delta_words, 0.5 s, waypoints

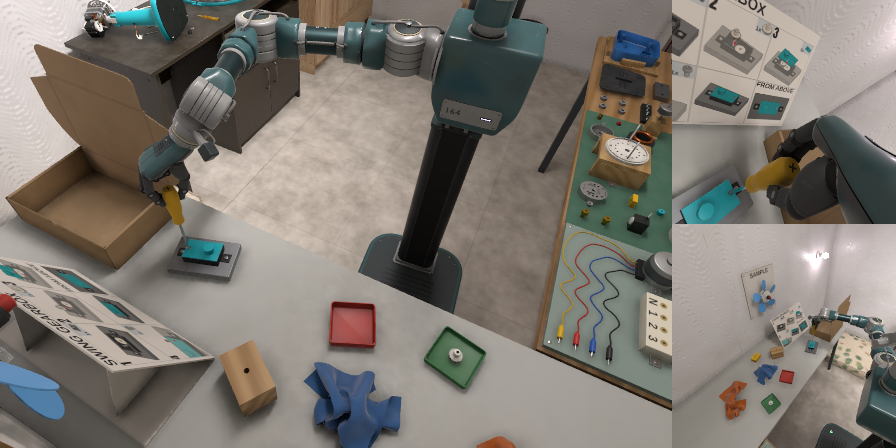R -309 646 609, -3 100 0, -93 -3 -37, 19, tips 15 27 124, 24 62 125, 6 60 125, -10 43 55, -22 41 50. Base. Camera 1645, 4 76 65, 100 -5 0

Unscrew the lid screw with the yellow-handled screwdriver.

R right 3 up 1 away 1 tipaway 1 cw 59 close 15t503519494i497485495m500497499r500499500l500500500
